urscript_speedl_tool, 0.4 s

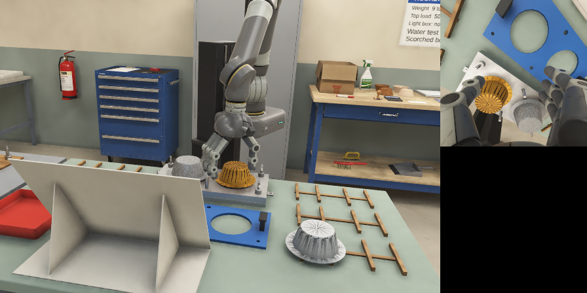R 51 408 1022, -2 100 0, -91 -2 -42, 119, tips 0 -72 176, 30 69 178, 0 70 178, -30 70 178. Base. Camera 549, 1 32 95, 100 -4 0

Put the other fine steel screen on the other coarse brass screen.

speedl(in_tool([0.223, -0.082, 0.000, 0.00, 0.00, 0.00]), a=5)
rq_move(56)
set_thumb([0.000, 0.000, 0.000])
set_index([0.000, 0.000, 0.000])
set_middle([0.000, 0.000, 0.000])
set_ring([0.000, 0.000, 0.000])
set_base([0.000, 0.000, 0.000])
